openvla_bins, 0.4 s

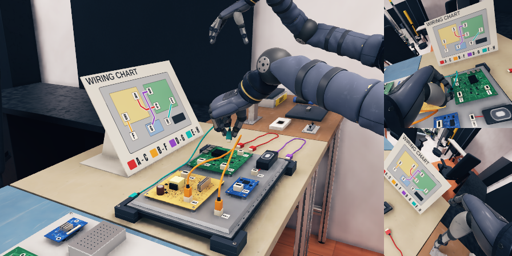R 128 -302 1211, 0 95 31, -96 -8 26, 96, tips 15 -12 123, 21 106 124, 4 106 125, -13 107 122, -28 104 102. L 89 9 854, 9 79 61, 94 14 -32, 1, tips 16 -35 124, 16 -57 125, 7 -45 63, -10 -43 56, -22 -42 51. Camera 425, 0 -95 -31

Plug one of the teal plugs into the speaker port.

128 128 128 128 128 128 255 128 128 128 128 128 128 128 128 128 128 128 128 128 128 128 170 147 134 181 152 114 1 128 128 128 128 128 128 128 128 128 128 128 128 128 128 128
